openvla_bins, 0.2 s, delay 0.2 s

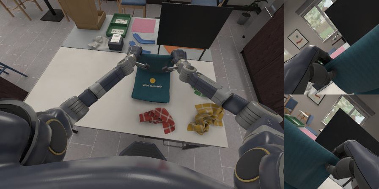R 197 -230 768, -1 -9 100, -3 -100 -9, 5, tips 19 39 123, 22 60 126, 4 58 125, -13 53 121, -28 55 109. L -17 -258 783, 13 -7 99, -21 97 10, 5, tips 15 -40 122, 21 -60 125, 4 -61 125, -12 -55 122, -27 -56 109. Base. Head 8 62. Camera 1612, 0 -47 -88

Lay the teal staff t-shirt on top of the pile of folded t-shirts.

128 128 128 128 128 128 0 128 128 128 128 128 128 128 128 128 128 128 128 128 128 128 128 128 128 128 128 128 1 128 128 128 128 128 128 128 128 128 128 128 128 128 128 128 128 128 128 128 128
